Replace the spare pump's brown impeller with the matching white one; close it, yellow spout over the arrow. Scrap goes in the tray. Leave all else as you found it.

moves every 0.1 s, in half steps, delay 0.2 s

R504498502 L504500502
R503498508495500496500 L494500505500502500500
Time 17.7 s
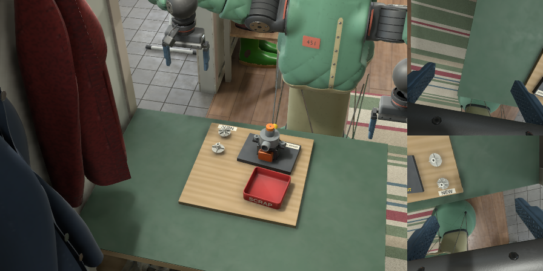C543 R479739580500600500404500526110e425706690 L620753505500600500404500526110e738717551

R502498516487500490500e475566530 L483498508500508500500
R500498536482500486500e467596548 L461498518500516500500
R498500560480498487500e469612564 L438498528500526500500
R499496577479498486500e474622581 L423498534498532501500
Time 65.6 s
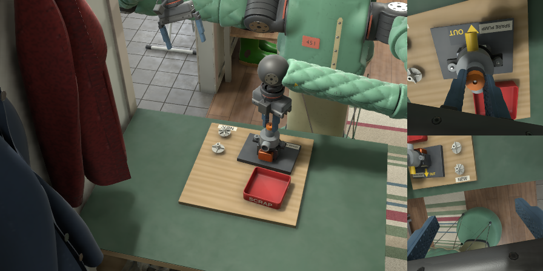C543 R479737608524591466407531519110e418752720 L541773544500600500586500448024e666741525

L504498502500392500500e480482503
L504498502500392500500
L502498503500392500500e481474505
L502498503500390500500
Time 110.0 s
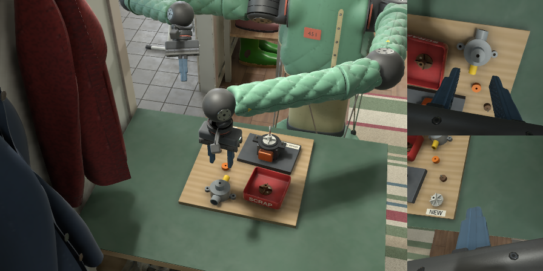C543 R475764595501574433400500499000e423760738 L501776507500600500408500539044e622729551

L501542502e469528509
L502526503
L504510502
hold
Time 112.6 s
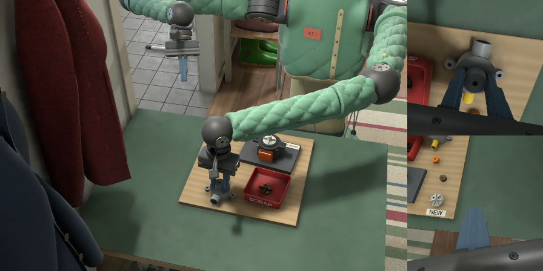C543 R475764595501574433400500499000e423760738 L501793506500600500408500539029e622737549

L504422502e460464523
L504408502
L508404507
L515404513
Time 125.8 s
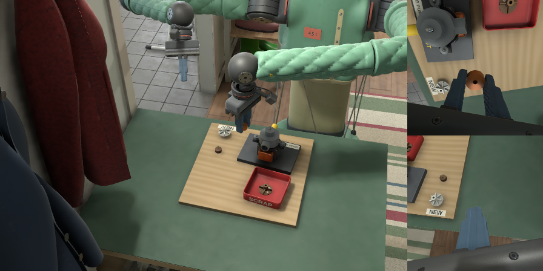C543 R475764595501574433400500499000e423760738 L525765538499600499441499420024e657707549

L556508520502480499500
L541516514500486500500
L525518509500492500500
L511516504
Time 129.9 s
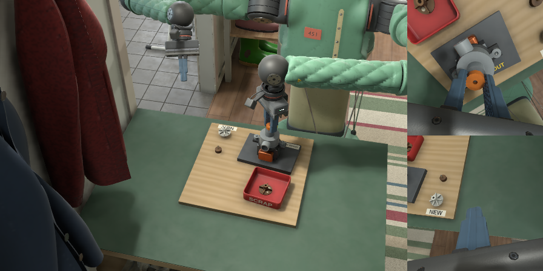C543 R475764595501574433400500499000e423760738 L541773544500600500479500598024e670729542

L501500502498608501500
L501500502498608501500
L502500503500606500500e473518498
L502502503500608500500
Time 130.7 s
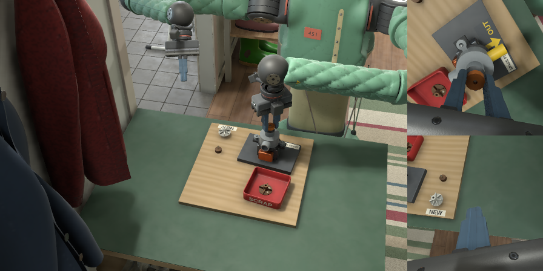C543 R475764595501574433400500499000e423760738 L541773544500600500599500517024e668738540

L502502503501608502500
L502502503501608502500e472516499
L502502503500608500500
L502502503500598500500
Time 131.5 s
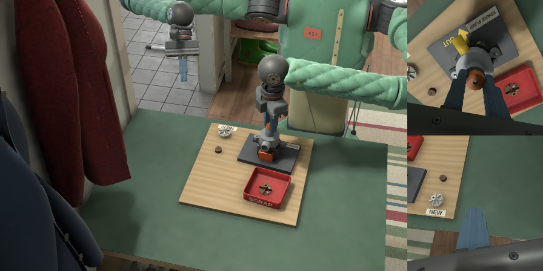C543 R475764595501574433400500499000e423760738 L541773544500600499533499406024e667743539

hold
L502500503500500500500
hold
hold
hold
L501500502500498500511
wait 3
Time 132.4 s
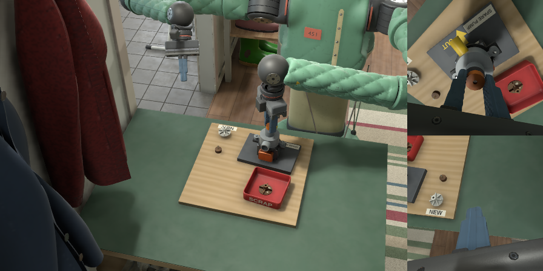C543 R475764595501574433400500499000e423761738 L541773544500600499532499405024e667744539

L504500502500486500500
L504500502501450502500
L504500502501418502500e481492502
L503500500500400500500
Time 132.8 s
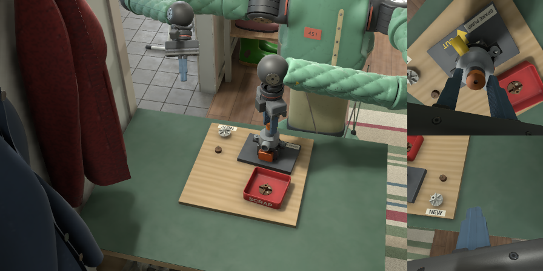C543 R474764595501574433400500499000e423760738 L541773544500600499540500408035e667744539

L503498500500394500500
L504498502500394500500e480484503
L504498502500394500500
L503498500500392500500e480484503
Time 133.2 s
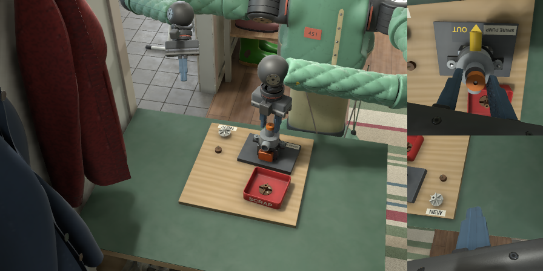C543 R475764595501574433400500499000e423761738 L541773544500600500592500460035e668741540

L503500500500390500500
L501498502500390500500e475482504
L501500502500394500500
L503498500500394500500e478480504
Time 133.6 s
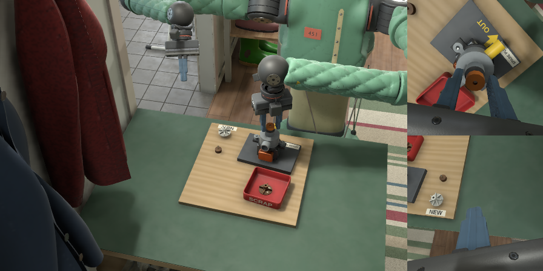C543 R475764595501574433400500499000e423760738 L541773544500600500592500539035e668737540

L503498500498392501500
L504498502498390501500e478480504
L502500503500390500500
L501498502501392502500e476478505
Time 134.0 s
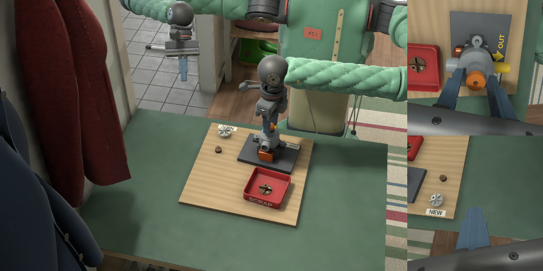C543 R475764595501574433400500499000e423760738 L541773544500600499536501593035e669732541

L501500502501390502500
L503498500500392500500
L504498502500394500500e475474507
L504498502500390500500
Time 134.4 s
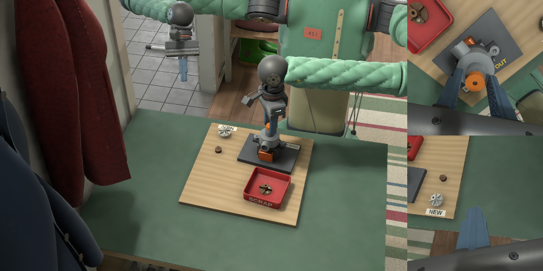C543 R475764595501574433400500499000e423761738 L541773544500600500457500590035e669728542

L503498500498390501500
L503502500500392500500e475478507
L501498502501394502500
L501496502500392500500e477470510
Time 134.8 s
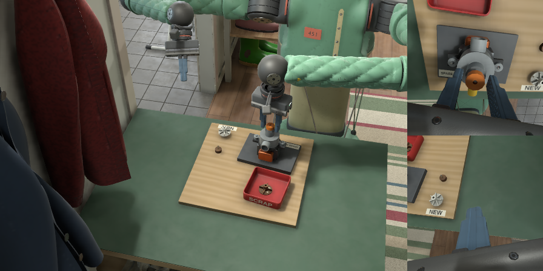C543 R475764595501574433400500499000e423760738 L541773544500600500405500531035e670722543

L504500502500392500500
L504498502498392501500e476468511
L503498500498396501500
L503498500500404500500e473472511
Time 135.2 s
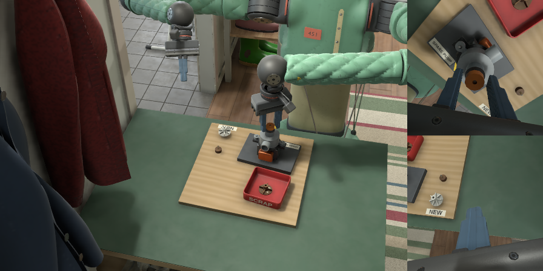C543 R475764595501574433400500499000e423761738 L541773544500600500417500444035e670715545

L503500500501424502500
L503498500500460500500
hold
hold
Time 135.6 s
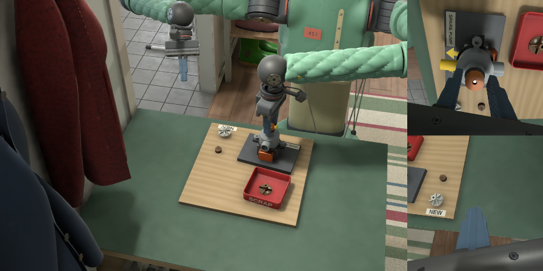C543 R475764595501574433400500499000e423760738 L541773544500600500458500409035e670711547

L504500502500500500482
hold
hold
hold
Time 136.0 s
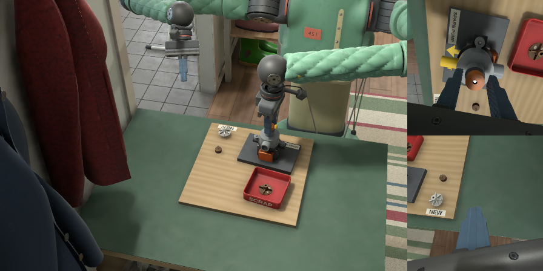C543 R475764595501574433400500499000e423760738 L541773544500600500458500409025e670710547

hold
L501500502498500501492
L501500502498514501500
L501500502500550500500
L503500500500582500500e475528491
L501500502500600503500
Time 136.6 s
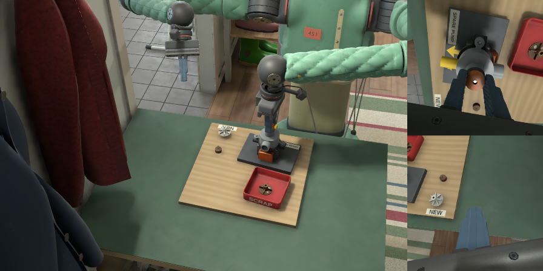C543 R475764595501574433400500499000e423760738 L541773544500600500450500413025e670712547

L501500502500608500500e476536488
L501500502500608500500
L501500502501606502500e475530491
L501500502500608500500
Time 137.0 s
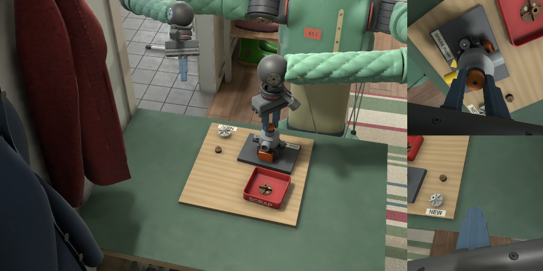C543 R475764595501574433400500499000e423760738 L541773544500600500402500480025e670719544

L501500502500608500500
L501500502501610502500e472528494
L501500502500606500500
L501500502500606500500
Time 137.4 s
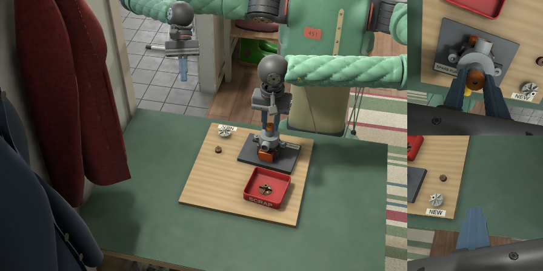C543 R475764595501574433400500499000e423760738 L541773544500600500413500549025e670725543

L501500502500608500500e472530494
L501500502500608500500
L501500502500608500500e472522496
L503500500500608500500
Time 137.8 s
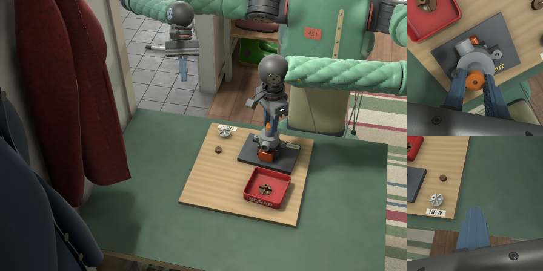C543 R475764595501574433400500499000e423760738 L541773544500600500475500597025e669731541

L503500500500606500500
L503500500500608500500e470520498
L501500502499608498500
L501500502499608498500
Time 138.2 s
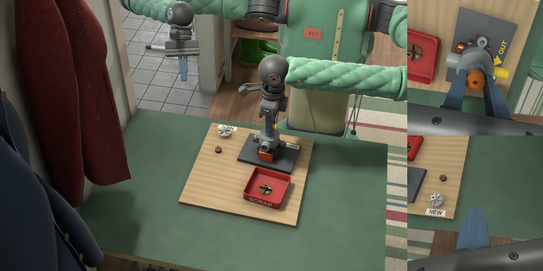C543 R475764595501574433400500499000e423760738 L541773544499600500561500579025e669735540

L501500502500608500500e469514499
L503500500500608500500
L503500500500606500500
L503500500500608500500e472514499
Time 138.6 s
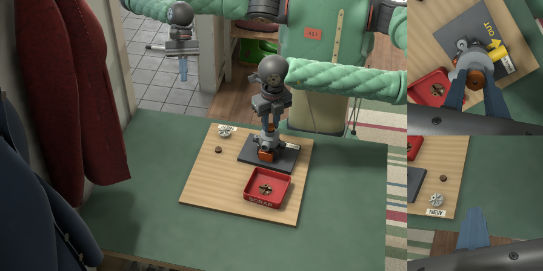C543 R475764595501574433400500499000e423760738 L541773544500600500598500520025e668739540

L501500502500606500500
L501500502500608500500
L501500502500606500500e474514500
L501500502500594500500
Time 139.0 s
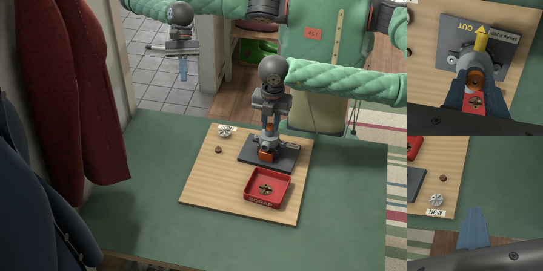C543 R475764595501574433400500499000e423760738 L541773544500600500582500443025e667743539

L501500502500576500500
L501500502500540500500
hold
hold
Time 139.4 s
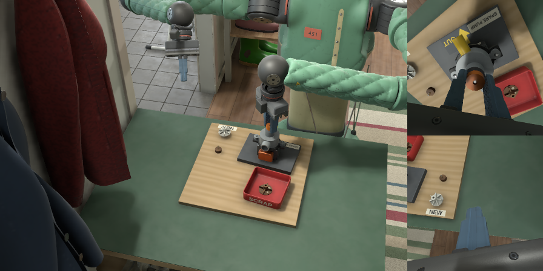C543 R475764595501574433400500499000e423760738 L541773544500600500534500406025e667745539

L501500502498500501510
hold
L501500502500498500500
hold
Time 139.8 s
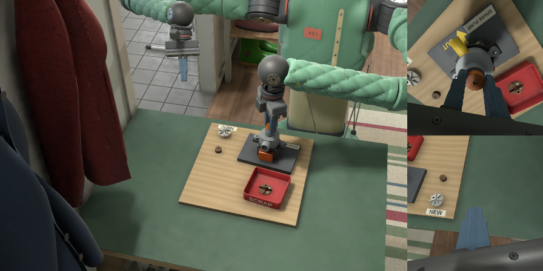C543 R475764595501574433400500499000e423761738 L541773544500600500531500405031e667745539

L504498502500496500500
L504498502498468501500
L503498500498432501500e481490502
L503498500500408500500
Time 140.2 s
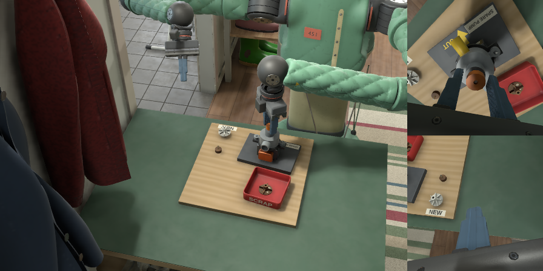C543 R475764595501574433400500499000e423760738 L541773544500600500541500409035e667744539

L503500500500398500500e480484503
L504502502500392500500
L504498502500392500500e480484503
L503498500500392500500
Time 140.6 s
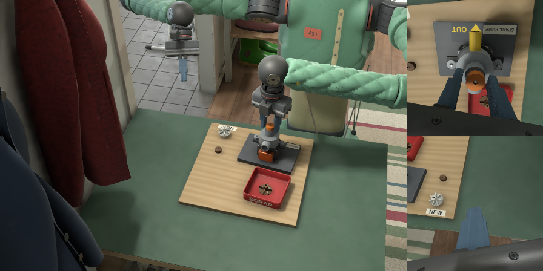C543 R475764595501574433400500499000e423761738 L541774544500600500592500460035e668741540

L503498500500392500500e480484503
L501500502500390500500
L501498502500390500500e478480504
L502500503500394500500
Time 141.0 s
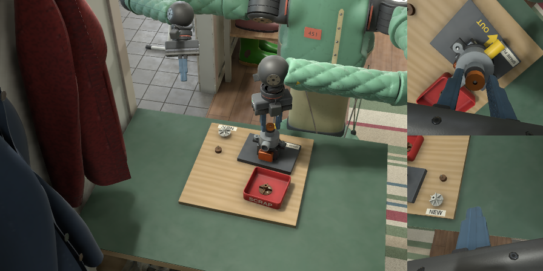C543 R475764595501574433400500499000e423760738 L541773544500600500592500539035e668738540

L504498502498392501500
L503498500498390501500e478482504
L503498500500392500500
L501498502500392500500e476476505
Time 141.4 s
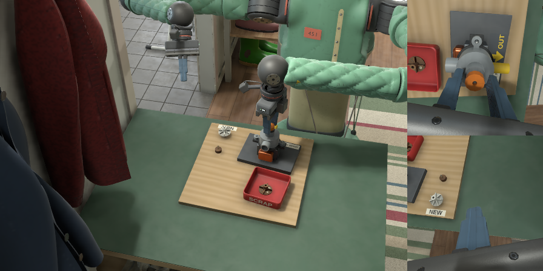C543 R475764595501574433400500499000e423761738 L541773544500600499526501596035e669734541

L501500502501392502500
L504498502501394502500e481480505
L504500502500394500500
L501498502500390500500e475476507
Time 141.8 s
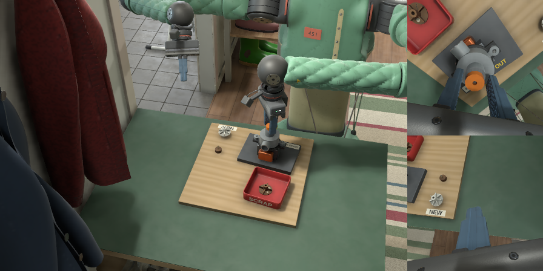C543 R475764595501574433400500499000e423760738 L541773544500600500458500591035e670729542

L503500500500390500500
L503498500498392501500e478474507
L504500502500390500500
L504498502500392500500e476474508
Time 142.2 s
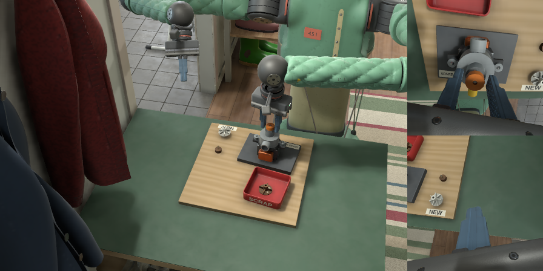C543 R475764595501574433400500499000e423760738 L541774544500600500405500531035e670723543

L503500500500392500500
L501498502498394501500e475472510
L503498500498394501500
L502498503501402502500e475472510
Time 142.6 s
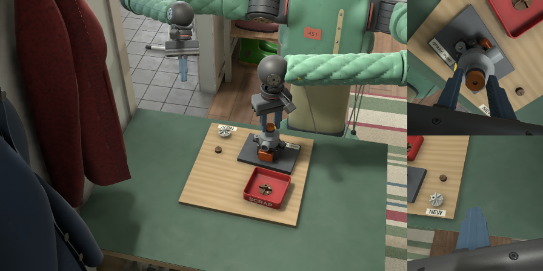C543 R475764595501574433400500499000e423761738 L541774544500600500412500452035e670717545

L504500502501412502500
L503498500500440500500
L503500500500476500500
L501498502
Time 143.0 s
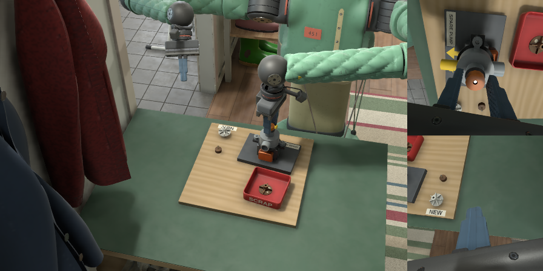C543 R475764595501574433400500499000e423760738 L541773544500600500456500410035e670712547

L503498500498500501482
hold
L504498502500502500500
hold
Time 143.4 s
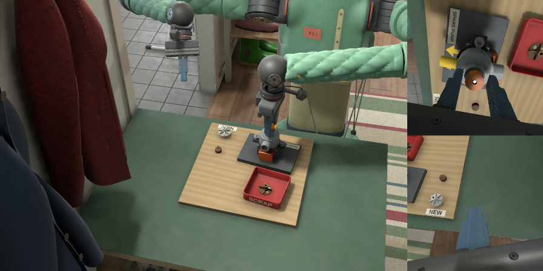C543 R475764595501574433400500499000e423760738 L541773544500600500458499409025e670711547

L501500502500502500500
L501500502500530500500
L503500500500568500500e472522494
L503500500500592500500
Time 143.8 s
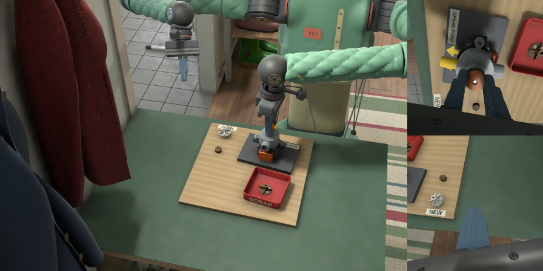C543 R475764595501574433400500499000e423760738 L541773544500600500450500413024e670713546

L503500500500604500500
L501500502500608500500e473532491
L501500502500610500500
L501500502500610500500
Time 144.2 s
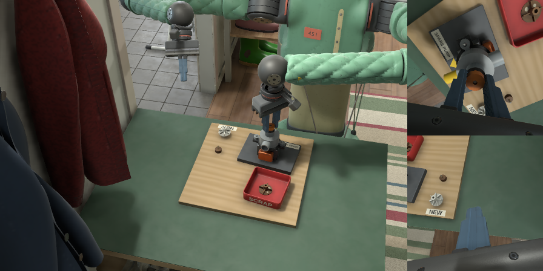C543 R475764595501574433400500499000e423761738 L541773544500600500405500469024e670719544

L504500502500608500500e471530492
L504500502500610500500
L504500502500606500500e472528494
L504500502500610500500
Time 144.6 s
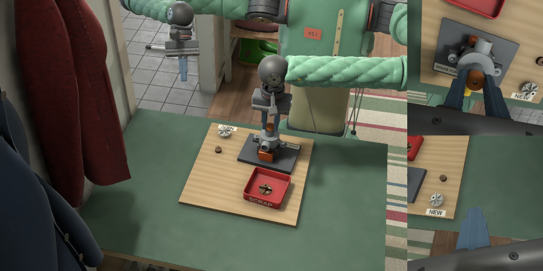C543 R474764595501574433400500499000e423760738 L541773544500600500418500557024e670725543

L502500503500610500500e469522496
L504500502500606500500
L504500502500606500500
L503500500500608500500e469522496
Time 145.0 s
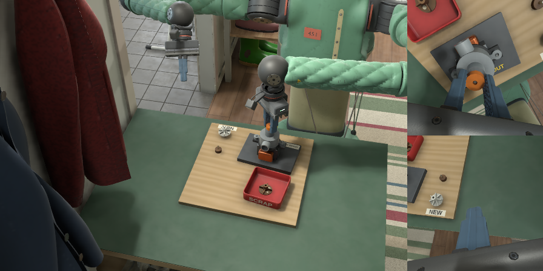C543 R475764595501574433400500499000e423761738 L541773544500600500475500597024e670730541

L503500500500610500500
L503500500500610500500
L503500500500608500500e470522498
L503500500500608500500
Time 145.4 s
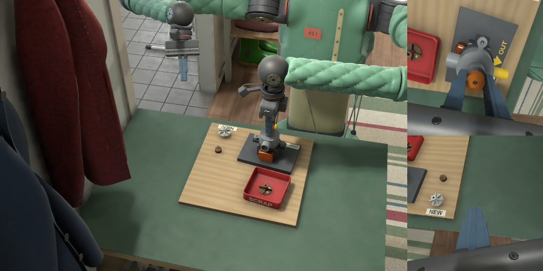C543 R475764595501574433400500499000e423760738 L541773544500600500560500580024e669735540

L503500500498610501500e469516499
L503500500498608501500
L503500500500608500500e472514499
L503500500500608500500
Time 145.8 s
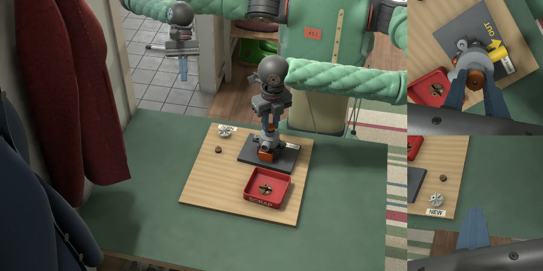C543 R475764595501574433400500499000e423760738 L541773544500600500598500521024e668739540

L503500500498608501500e472514499
L503500500500608500500
L503500500500608500500
L503500500500600500500e477512500
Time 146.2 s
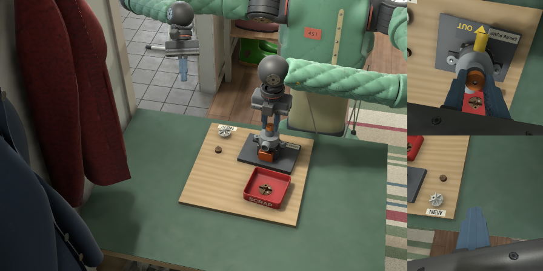C543 R475764595501574433400500499000e423760738 L541773544500600500582500443024e667742539

L501500502500588500500
L501500502500558500500
L501500502500524500500
hold
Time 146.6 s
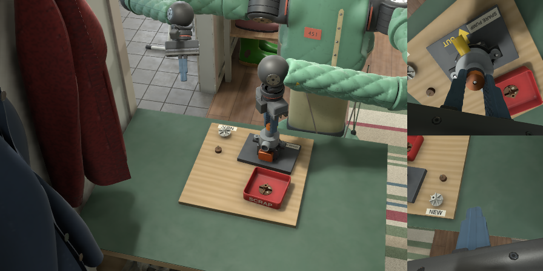C543 R475764595501574433400500499000e423760738 L541773544500600500533500406024e667745539

hold
L503500500500498500511
hold
hold
hold
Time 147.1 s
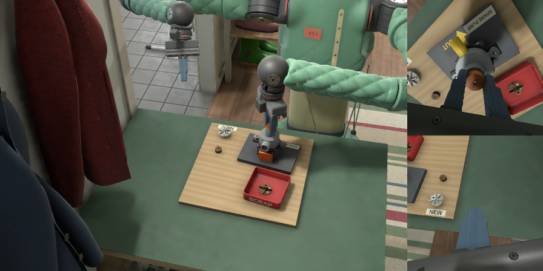C543 R475764595501574433400500499000e423760738 L541774544500600500532500405031e667745539

L502498503498498501500
L502498503498470501500
L504498502500432500500e477486503
L503500500500406500500
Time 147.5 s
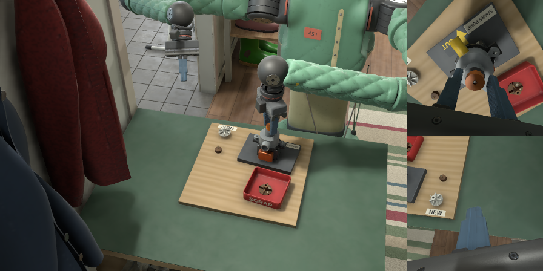C543 R475764595501574433400500499000e423760738 L541774544500600500540500408035e667745539

L503500500500398500500
L501500502501394502500e481490502
L501498502500390503500
L504498502500392500500e480484503
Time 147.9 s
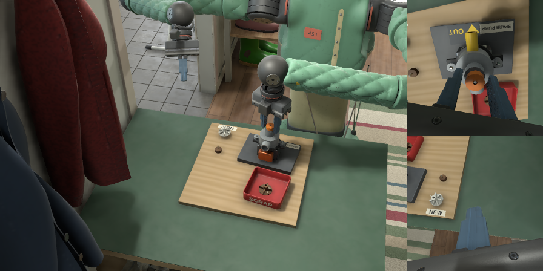C543 R475764595501574433400500499000e423760738 L541774544500600500587500450035e668742539

L504500502500392500500
L503498500500390500500e475482504
L503498500500392500500
L504498502500390500500e478480504
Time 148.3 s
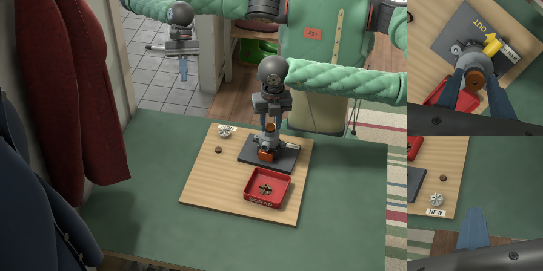C543 R475764595501574433400500499000e423761738 L541774544500600500596500528035e668738540

L502500503500392500500
L501498502500392500500e475482504
L503500500500394500500
L503498500500392500500e478480504
